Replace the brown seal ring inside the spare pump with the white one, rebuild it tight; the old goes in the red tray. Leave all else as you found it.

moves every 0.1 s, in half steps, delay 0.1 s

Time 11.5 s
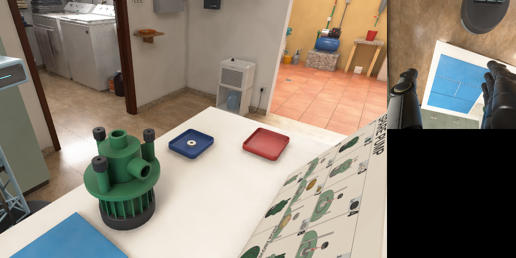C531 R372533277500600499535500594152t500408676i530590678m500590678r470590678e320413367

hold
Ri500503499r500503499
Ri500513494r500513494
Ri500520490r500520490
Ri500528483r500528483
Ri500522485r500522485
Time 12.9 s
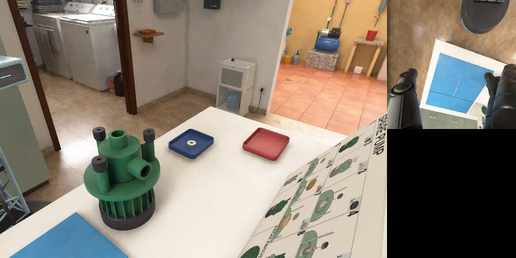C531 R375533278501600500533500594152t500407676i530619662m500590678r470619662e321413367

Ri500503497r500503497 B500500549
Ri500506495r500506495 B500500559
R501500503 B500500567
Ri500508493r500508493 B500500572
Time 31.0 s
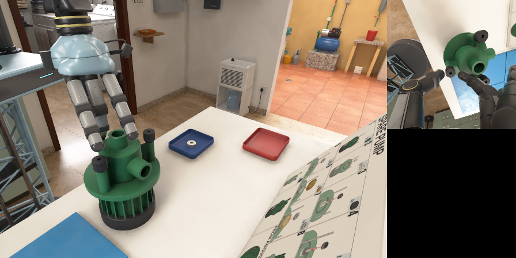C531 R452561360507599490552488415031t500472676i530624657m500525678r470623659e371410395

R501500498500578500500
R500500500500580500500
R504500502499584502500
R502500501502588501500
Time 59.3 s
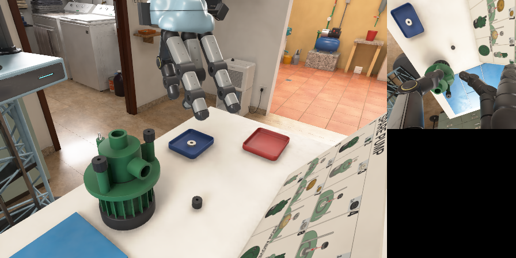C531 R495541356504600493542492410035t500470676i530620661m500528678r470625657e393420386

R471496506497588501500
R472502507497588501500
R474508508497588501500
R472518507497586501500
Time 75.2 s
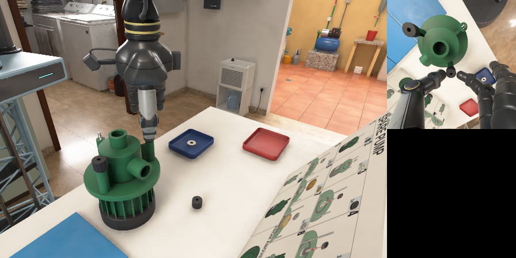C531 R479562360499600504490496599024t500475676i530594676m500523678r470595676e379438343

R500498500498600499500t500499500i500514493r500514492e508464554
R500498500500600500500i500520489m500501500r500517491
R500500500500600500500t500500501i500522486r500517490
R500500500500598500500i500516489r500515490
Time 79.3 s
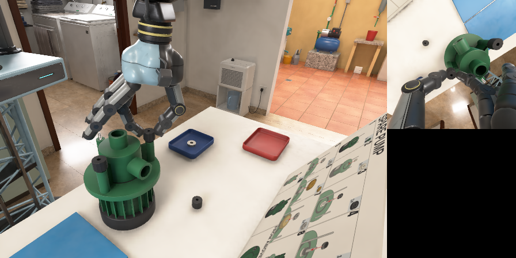C531 R479563360490599496407489464019t500477676i530614666m500520678r470614666e402423396

R498500499502400501500i500492505m500482493r500492505
R498500499502400501500t500513495i500492505r500492505
R498500499500400500500i500492505r500492505
R498500499500404500500
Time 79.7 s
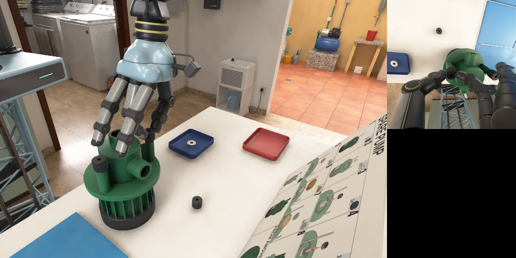C531 R479563360494599489455488412019t500477676i530605672m500520678r470604672e398421392

R496500498501408498500
R497500496504414500500
R498500495508420502500e476502458
R500500496510422502500
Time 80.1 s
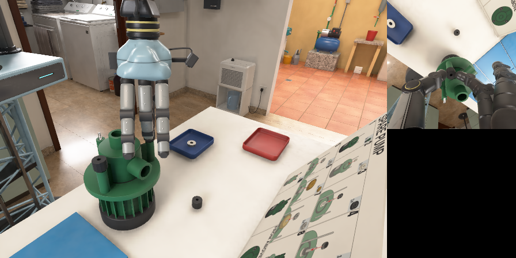C531 R479563360502599489519489402019t500477676i530600675m500520678r470600675e392419389

R500500496510420502500
R501500498509418504500
R501500498505416504500
R501500498504412502500e484510455
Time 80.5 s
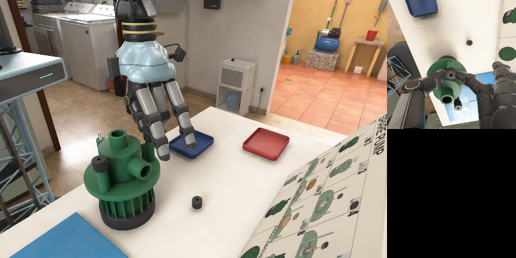C531 R479563360503600496570495429019t500477676i530600675m500519677r470600675e389421380

R501500498502408501500
R501500498502406501500
R500498500502406501500
R501500498502406501500e482518448
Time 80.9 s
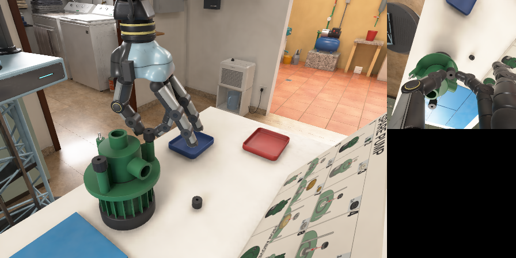C531 R479563360504600499599496488019t500477676i530600675m500519677r470600675e386423371

R501500498502406501500
R501498498500404500500
R501500498500404500500e486526445
R501500498500402500500
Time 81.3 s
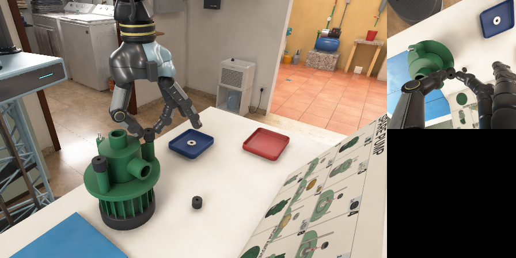C531 R479563360504600502584496555019t500477676i530600675m500519677r470600675e382426361

R501500498502400501500
R502500501500400500500
R503500499500400500500e492540441
R503498499500400500500
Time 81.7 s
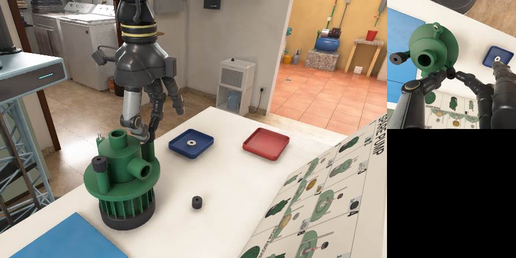C531 R479563360501600504526496596019t500477676i530600675m500519677r470600675e380433350

R503500499500400500500
R502500501500400500500
R502498501500420500500e500538458
R502500501500458500500
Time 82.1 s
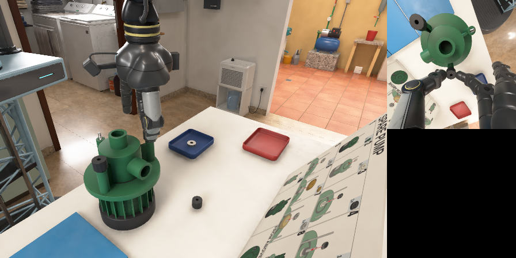C531 R479563360498600504456496590019t500477676i530600675m500519677r470600675e378441338

hold
hold
Rt500511496m500486495
Rt500504499m500495499
Rt500499500m500500501
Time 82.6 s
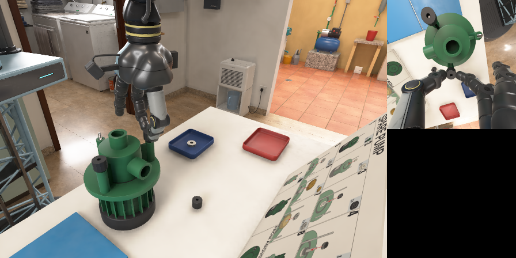C531 R479563360498600504447496585019t500477676i530600675m500520677r470600675e378444335

R502498501500508500500m500501500
R500496500500540500500t500499500
R500494500500574500500t500499500m500500499
R499494502497592501500t500497499m500502499
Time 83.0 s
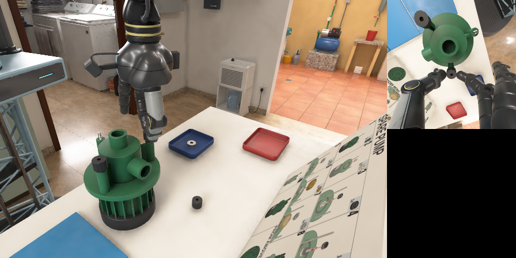C531 R479562360499600504464495593023t500476676i530600675m500522678r470600675e378443337

R500496500499596502500t500497500e505460551
R500498500500596500500
R499500497500596500500i500511493m500502500r500511493
R498500499500596500500i500518488m500502501r500514491
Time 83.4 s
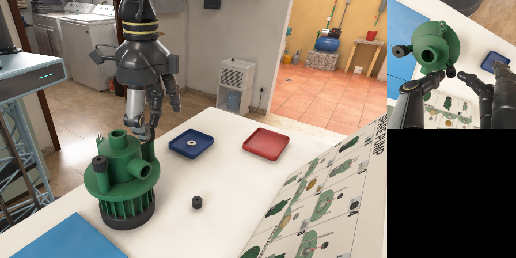C531 R479562360501600504532496595027t500473676i530600675m500524677r470600675e379434348

R501500503500596500500t500499500i500519487r500515490e509470551
R499498502498596499500i500514489r500514489
R500498500498596499500i500509493r500512491
R500498500500596500500r500509493
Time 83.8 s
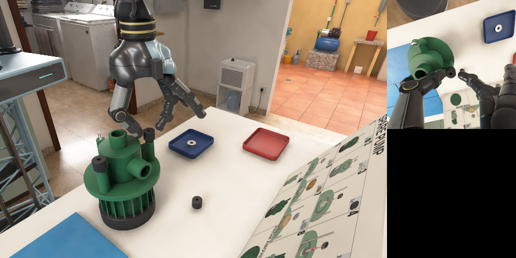C531 R479562360504600502586496551030t500472676i530620661m500525678r470617663e381427359

R500500500500596500500e513482543
R498500499500594500500i500501499r500501499
R497500501499592502500
R499500502500590500500
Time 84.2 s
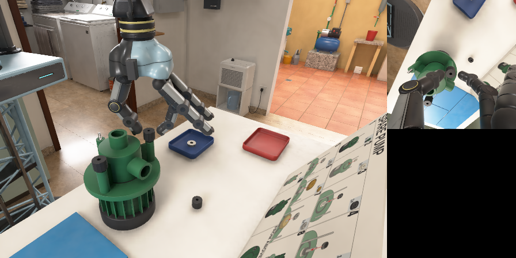C531 R479562359504600500599496484030t500472676i530624658m500525678r470624658e384423369

R502500501498590499500r500502498
R500498500498590499500
R499498502496588498500i500502498e512492536
R499500502495584497500
